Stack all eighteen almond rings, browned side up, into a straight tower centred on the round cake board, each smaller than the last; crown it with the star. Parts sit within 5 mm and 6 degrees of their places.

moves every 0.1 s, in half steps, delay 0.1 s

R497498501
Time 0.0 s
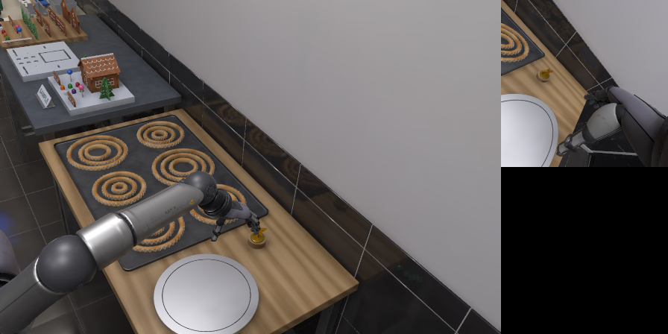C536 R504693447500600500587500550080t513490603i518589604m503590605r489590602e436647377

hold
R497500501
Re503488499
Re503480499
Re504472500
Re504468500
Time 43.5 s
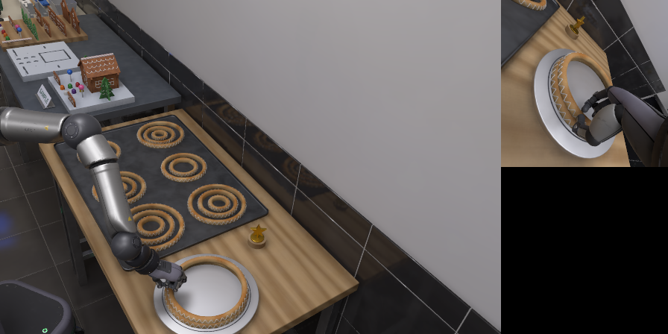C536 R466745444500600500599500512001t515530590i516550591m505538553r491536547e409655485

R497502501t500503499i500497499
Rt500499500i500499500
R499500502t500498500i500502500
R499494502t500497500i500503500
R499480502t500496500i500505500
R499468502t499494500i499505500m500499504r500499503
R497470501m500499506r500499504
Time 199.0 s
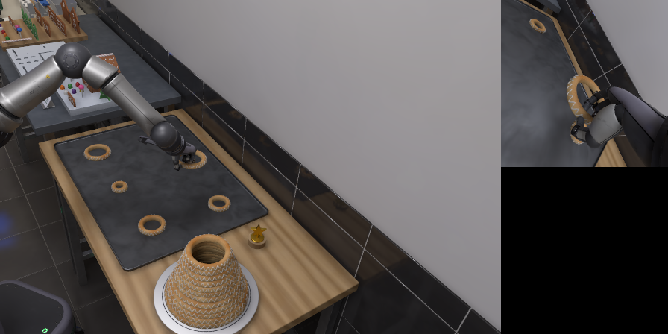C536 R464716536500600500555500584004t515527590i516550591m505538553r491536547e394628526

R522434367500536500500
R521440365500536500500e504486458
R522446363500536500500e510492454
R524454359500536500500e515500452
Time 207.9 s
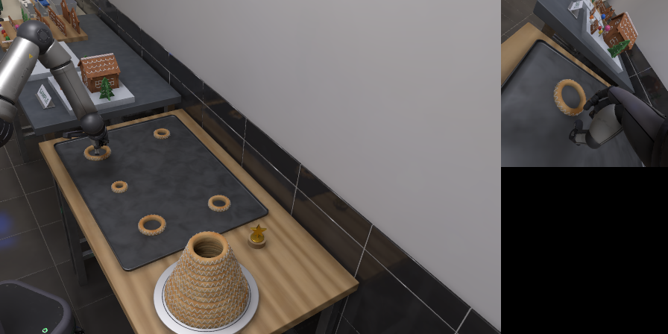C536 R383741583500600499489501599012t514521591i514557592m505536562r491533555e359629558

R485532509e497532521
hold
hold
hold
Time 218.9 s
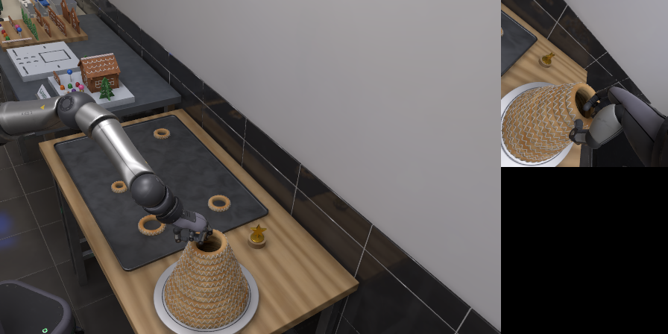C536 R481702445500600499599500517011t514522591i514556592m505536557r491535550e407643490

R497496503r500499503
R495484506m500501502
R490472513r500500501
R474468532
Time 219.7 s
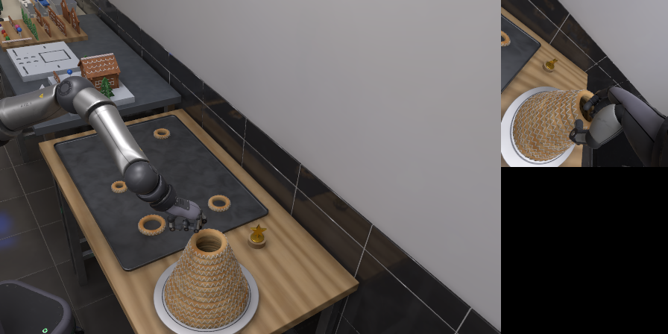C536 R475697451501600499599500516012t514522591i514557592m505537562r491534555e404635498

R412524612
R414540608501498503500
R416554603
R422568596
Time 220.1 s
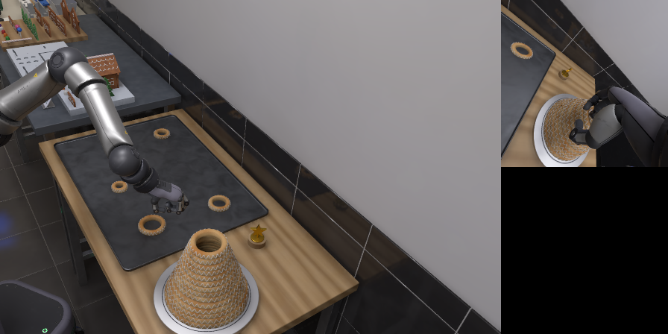C536 R462700469501600499599499517012t514522591i514557592m505537562r491534555e396625513

R426578592
R430588587
R433594582
R436598579500498500500
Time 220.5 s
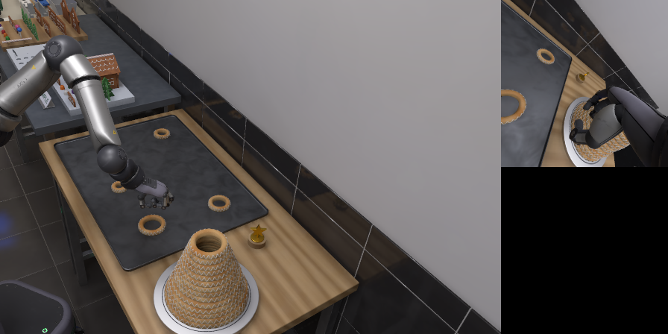C536 R451712483500600500599500517012t514522591i514557592m505537562r491534555e391622521

R437602577
R440604574
R443604569
R453600556
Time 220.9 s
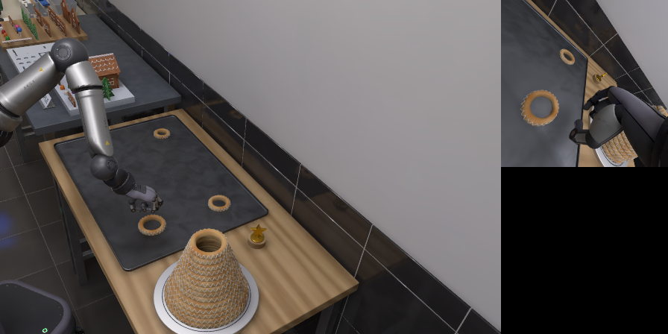C536 R441728496500600500598500518012t514522591i514557592m505537562r491534555e393627528

R464590541
R478572525
R485554513
R492532507
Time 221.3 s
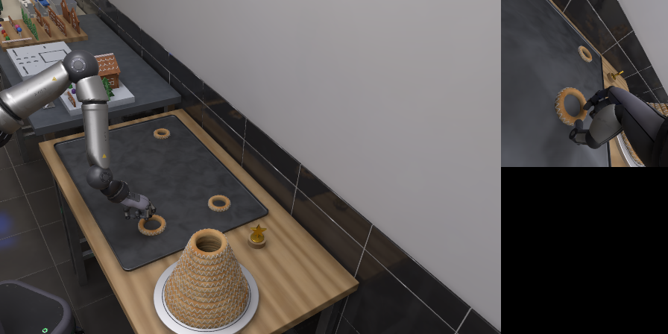C536 R435744504500600500598500518012t514522591i514557592m505537562r491534555e397637533

R495516502
hold
hold
hold
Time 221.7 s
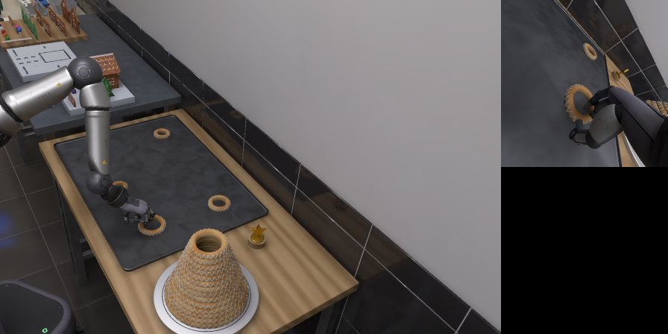C536 R434748504500600500598500518012t514522591i514557592m505537562r491534555e398641533

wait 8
R499514502
R501528503
R501534503
R501530503
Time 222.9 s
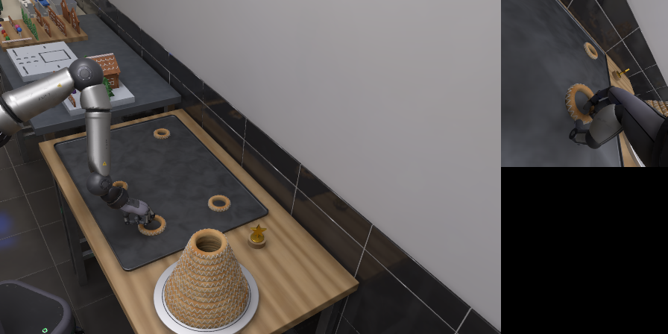C536 R434750504500600500598500518012t514522591i514557592m505537562r491534555e399642533

R499518502
hold
hold
hold
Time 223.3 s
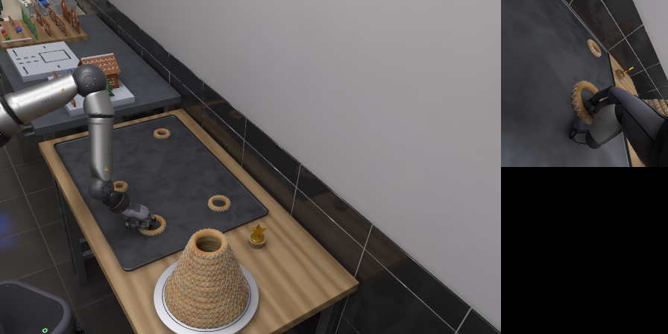C536 R435753505500600500598500518012t514522591i514557591m505537562r491534555e401646533

Rt501504500i501496500
Rt501505500
Ri500495501
Ri500496501
Ri500499500
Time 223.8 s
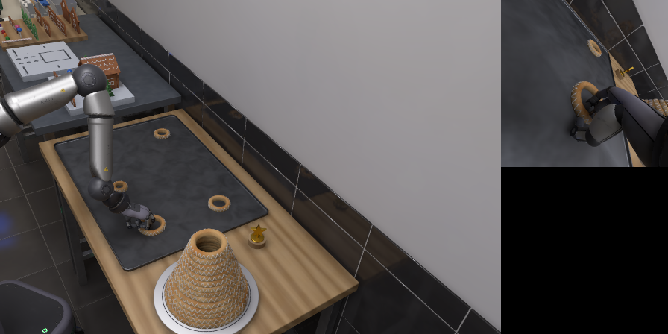C536 R435753505500600500598500518006t515526591i515553591m505537562r491534555e401646533

Rt500499499i501498499
Rt500502497i501496497m500500498r500500498
Rt500505497i501493497m500500497
Rr500500498
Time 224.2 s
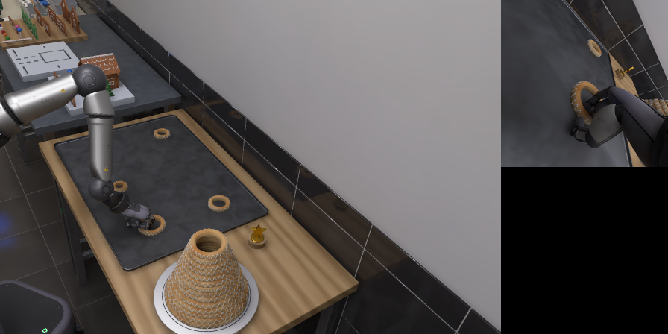C536 R435754505500600500598500518006t515526590i515551591m505537561r491534555e401646533

R497486501t501507498i501493498m500500497r500500498
R498472499t501505499i501496499r500500498
R501448498t500503499i500498499m500500497r500500498
R506426492t500502499r500500498
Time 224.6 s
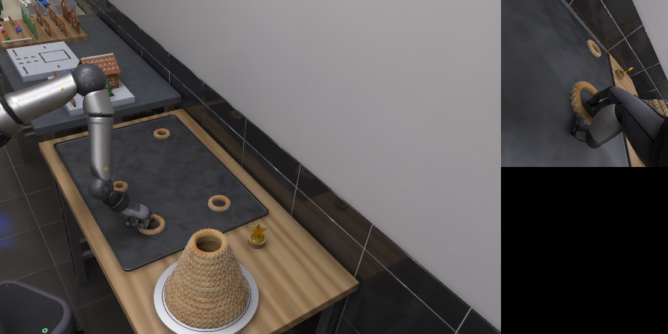C536 R435752505500600500598500518005t515526590i515551592m505537558r491534552e400645533

R517402477m500500498r500501498
R531386459t501503499i501496498e465416471
R543378443e467416457
R550376433i501495498r500501499e468422448
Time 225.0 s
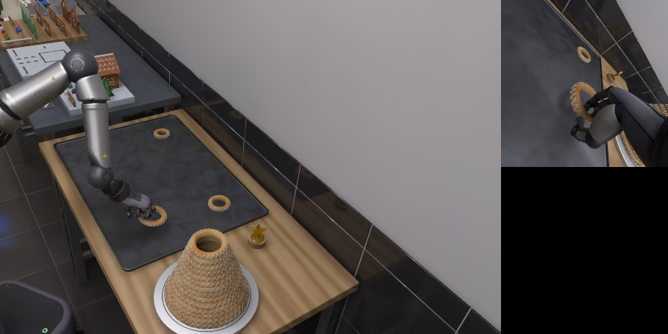C536 R437739502500600500598500518005t515526590i515551591m505537555r491535550e396633531

R554378428t500505499m500501499e472432446
R555378426t500506498i501494497m500501498r500501498e474444451
R557382422t500507498i501493497e482460457
R560384420i501492496
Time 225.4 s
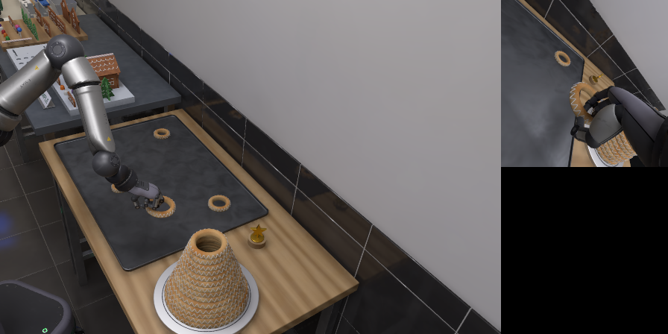C536 R446720491500600500598500518005t515526590i515551592m505538554r491536548e391622523

R564392417t501508497
R567400410
R572414403499502502500
R578430399
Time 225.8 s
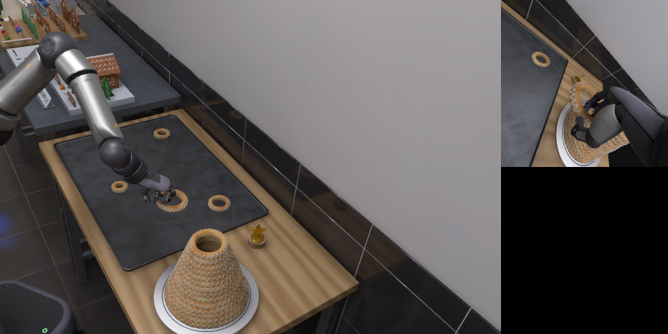C536 R456702478500600500598500518005t515526591i515551592m505538553r491536547e391619517

R583450395
R584470391
R582486396
R576496405
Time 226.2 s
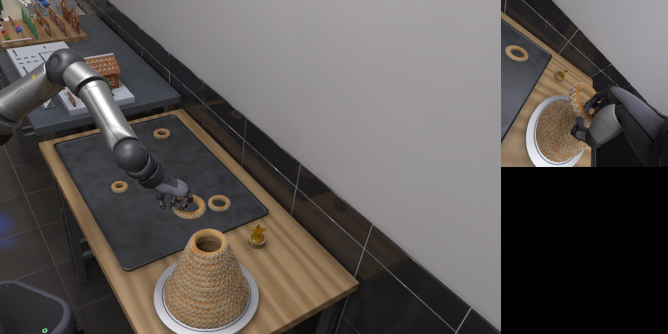C536 R469693461499600500599501517005t515527591i515551592m505538553r491536547e399626506

R565504419e538588412
R552512433
R532526458
R513536480
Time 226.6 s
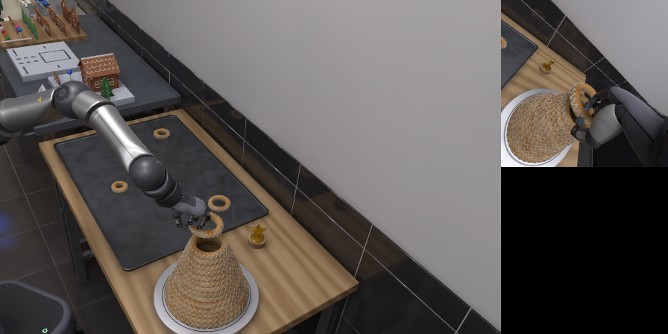C536 R481693447499600500599501517005t515527591i515551592m505538553r491536547e405639491

R501536494
R497528501
hold
R497508501
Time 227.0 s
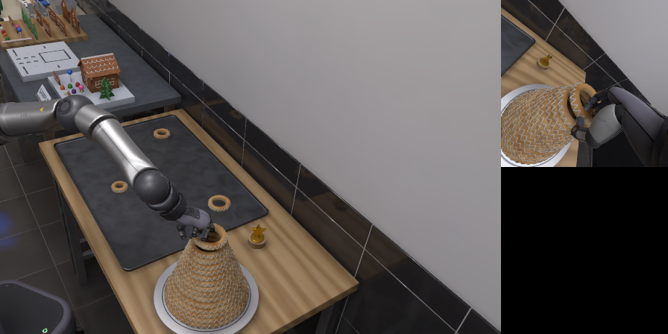C536 R483699444499600500598501517005t515527591i515551592m505538553r491536547e407644487

hold
hold
hold
hold
hold
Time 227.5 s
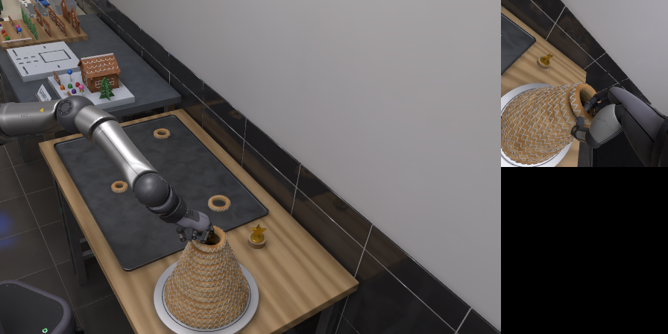C536 R483700444500600500599500517005t515527591i515551592m505538553r491536547e407644487

hold
R498496504
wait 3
R496504500
R496510500
R496510500
hold
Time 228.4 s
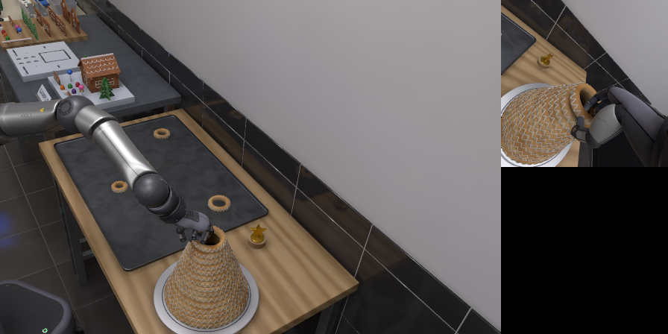C536 R482701444500600500599500517005t515526591i515551592m505538553r491536547e407644487

Rt500506497m500500499
Rt500504498i501495497
Rt500503499i501496498m500500501
Rr500500501
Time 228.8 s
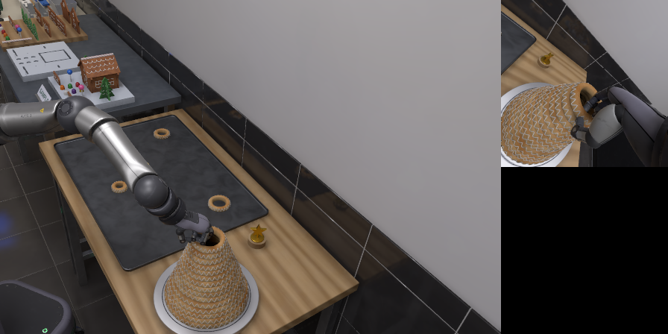C536 R482701444500600500599500517005t515526591i515550591m505538552r491536547e407645487

Rt500502499i500497498
R497500503t500501500i500499500m500500499r500499500
Rt500499500i500501500r500500499
R497486501t500498500i500502500
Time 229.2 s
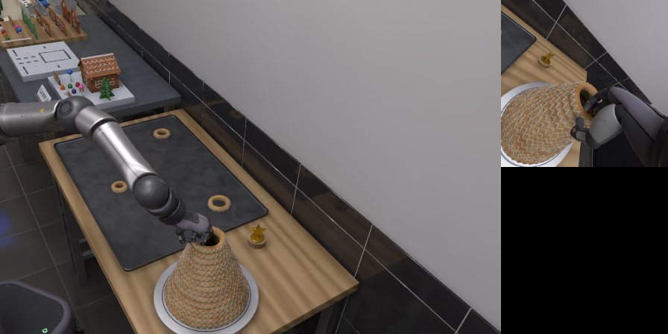C536 R482702444500600500599500517006t515525591i515551592m505538553r491536548e407645487

R497472501t500496500i500503500
R499472502t500496500i499505500r500500501
R497480503t500498500m500499504r500499504
Rm500498506r500499504
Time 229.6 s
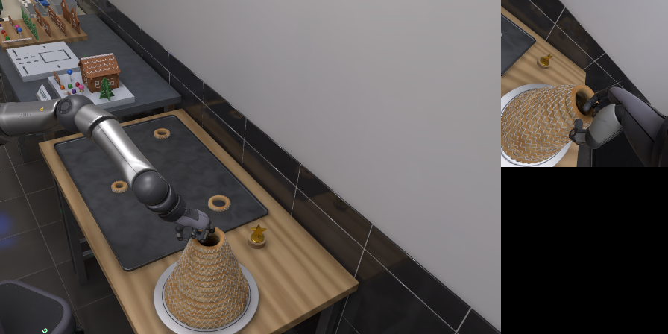C536 R482698444500600500599500517012t515522591i514555592m505538553r491536548e407644488

Rm500499506r500499505
R499498502m500500505r500499504
Rm500501504r500499504
hold
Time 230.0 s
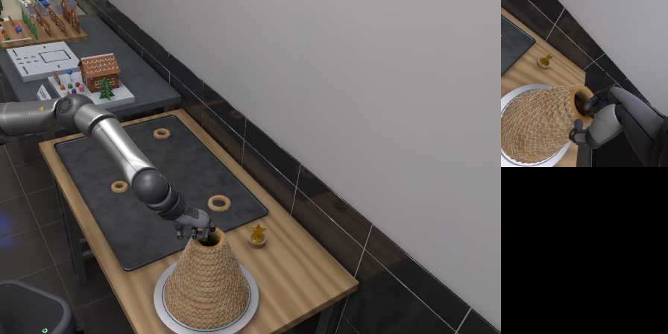C536 R482698444500600500599500517012t515522591i514557592m505536560r491534554e406644488

R498496504
R497484507m500500501
R497470516
R499468541
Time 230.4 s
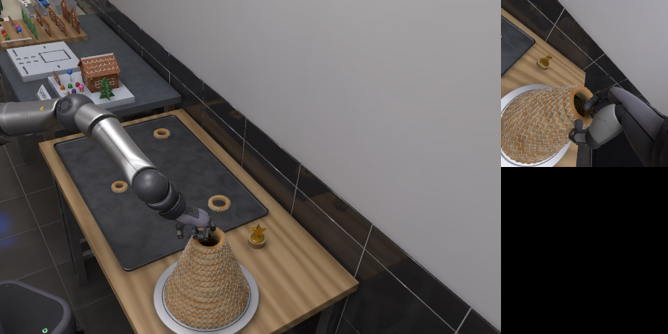C536 R482697444500600500599500517012t515522591i514557592m505537562r491534555e406643488

R502474573
R503488606
R503498631500498500500
R501508643e481464595
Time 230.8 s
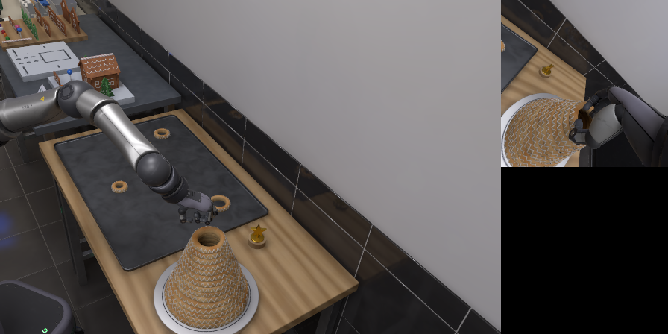C536 R483693455500600500599500517012t515522591i514557592m505537562r491534555e406639495

R502516646500496500500
R503528644
R502538641499496502500
R502552637
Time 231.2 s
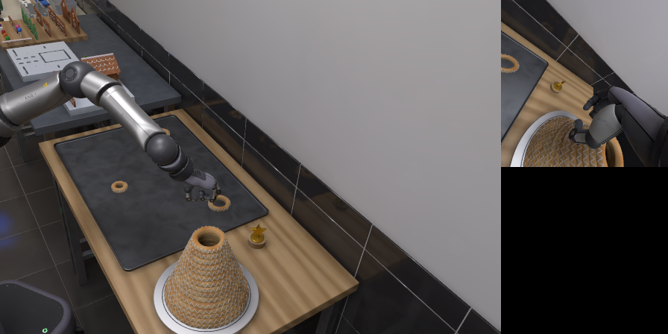C536 R484696478500600500598500519012t515522591i514557592m505537562r491534555e403634511

R503564631
R501574623500498500500e492520556
R501582619
R501590615500496500500
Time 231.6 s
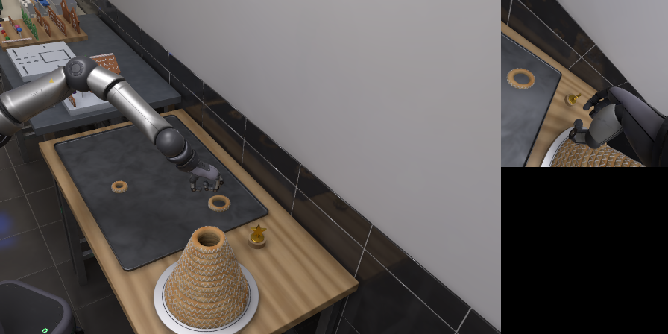C536 R484707499500600499598501520012t515522591i514557592m505537562r491534555e401636522

R501594610
R503598606
R502600604501498498500
R501604601501498498500
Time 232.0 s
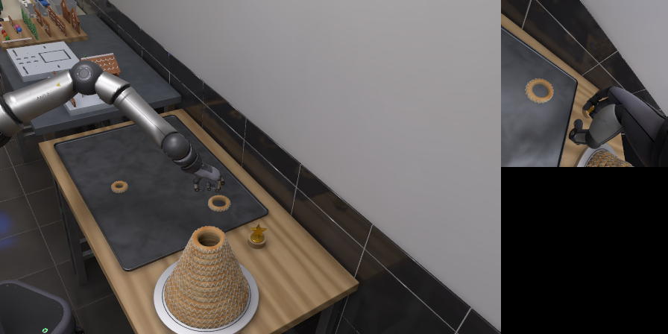C536 R485722516499600499598501521012t515522591i514557592m505537562r491534555e401642530

R501604595
R500598579502498501500
R500590559
R499572537
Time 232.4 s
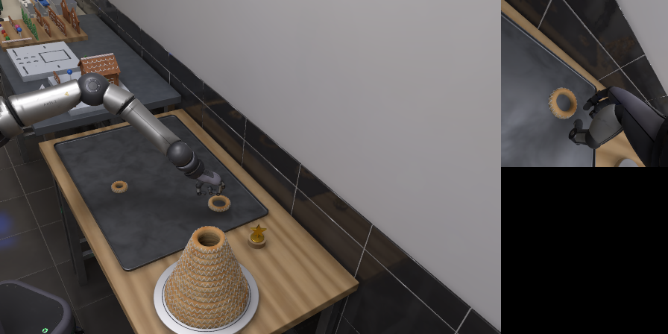C536 R486739531500600499597501522012t515522591i514557592m505537562r491534555e402653535

R498556519
R498532510
hold
R497504501
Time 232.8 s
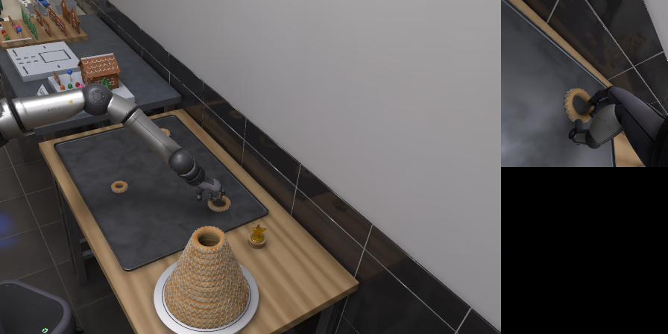C536 R486747534499600500597501523012t515522591i514557592m505537562r491534555e403661535

hold
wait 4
R497498497
hold
hold
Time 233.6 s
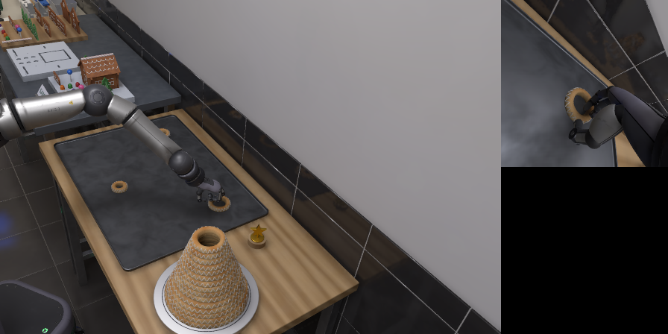C536 R486748534499600500597501523012t515522591i514557592m505537562r491534555e403662535

hold
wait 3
R498512504499498497500
R498526505
R498532505
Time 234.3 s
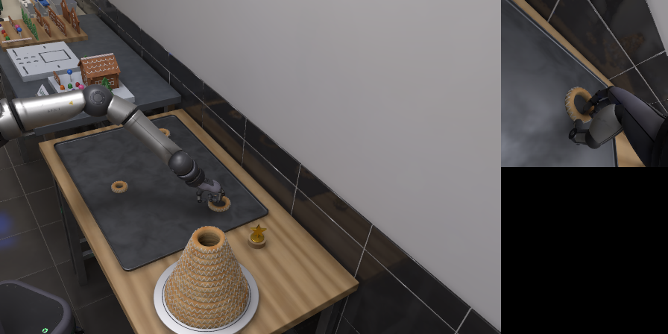C536 R486749534500600500597500523012t515522591i514557592m505537562r491534555e403662535

R497528503
R497516501
hold
hold
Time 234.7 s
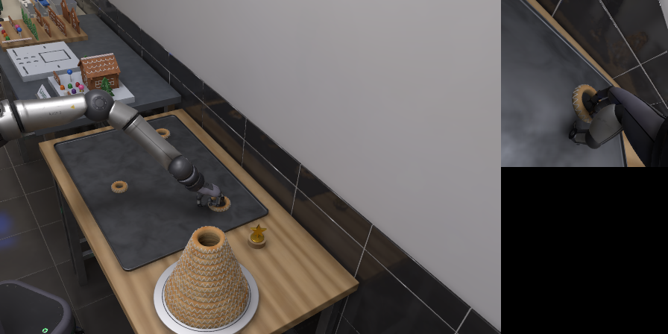C536 R486753535500600499597500523012t515522591i514557592m505537562r491534555e404665534

hold
Rt500504500i501496500
Rt500505500i501495500
Ri501495500
Ri500495500
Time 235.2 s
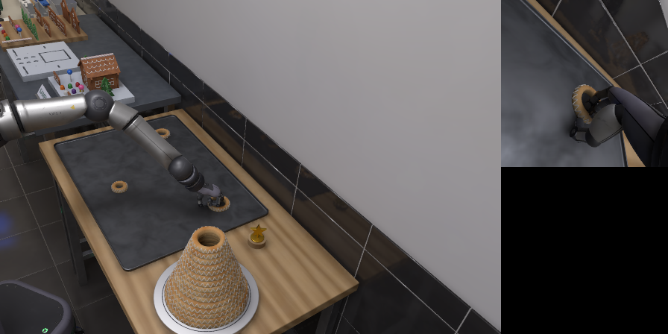C536 R486753535500600500597500523007t515525591i515553592m505537562r491534555e404665534

Rt500498499i500499499
Rt500501498i500497498m500500499r500500499
Rt500505497i501495497m500500497r500500497
Rt500507497i501494497
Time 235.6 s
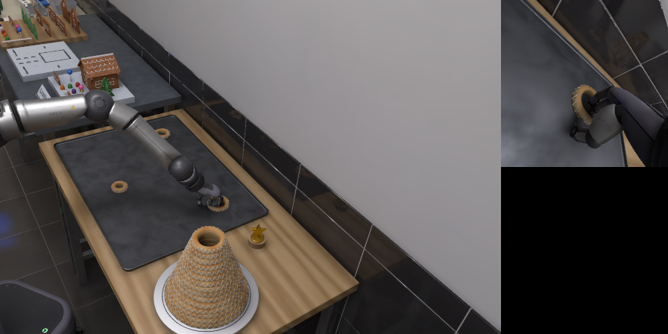C536 R486754535500600500597500523006t515525590i515551591m505537562r491534555e404666534

Rt501507498i501493498m500500497
R497486501m500500497r500500498
R498472499i501493497r500500498
R498448495t500508497i501492496m500500497r500500498
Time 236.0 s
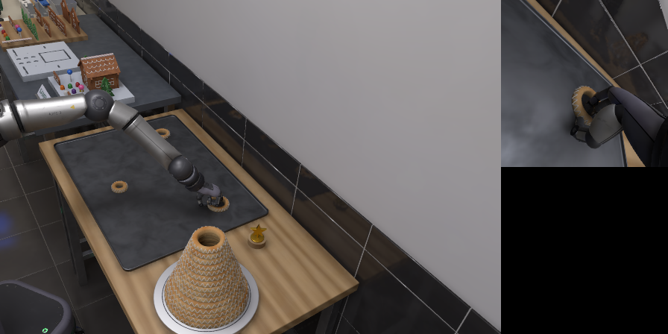C536 R486753535500600500597500523005t515526590i515550592m506537558r491534552e404665534

R498426486500502500500r500500498e494442499
R496404465
R496388441m500500498r500501498
R497382420500502500500
